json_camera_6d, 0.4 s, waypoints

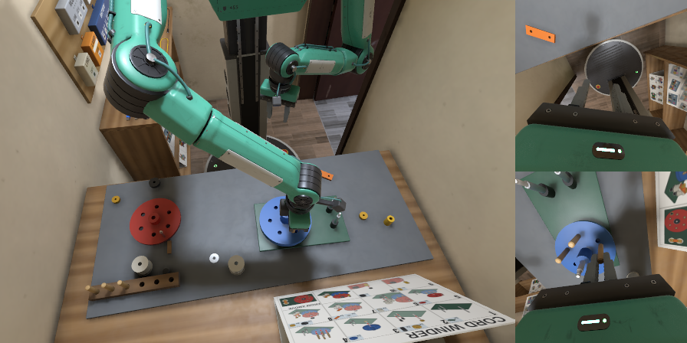R 100 143 778, 0 55 83, -1 83 -55, 10. L 67 -184 928, 0 56 83, -94 -28 19, 44. Base. Camera 851, 0 -56 -83
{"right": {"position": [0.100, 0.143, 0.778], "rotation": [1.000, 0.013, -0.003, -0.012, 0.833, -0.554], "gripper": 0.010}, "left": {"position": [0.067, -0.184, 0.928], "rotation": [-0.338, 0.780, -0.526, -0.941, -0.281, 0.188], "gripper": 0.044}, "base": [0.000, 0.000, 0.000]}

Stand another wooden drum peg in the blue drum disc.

{"right": {"position": [0.114, 0.141, 0.783], "rotation": [1.000, 0.011, -0.006, -0.012, 0.832, -0.555], "gripper": 0.000}, "left": {"position": [0.066, -0.184, 0.928], "rotation": [-0.338, 0.780, -0.526, -0.941, -0.281, 0.188], "gripper": 0.044}, "base": [0.000, 0.000, 0.000]}
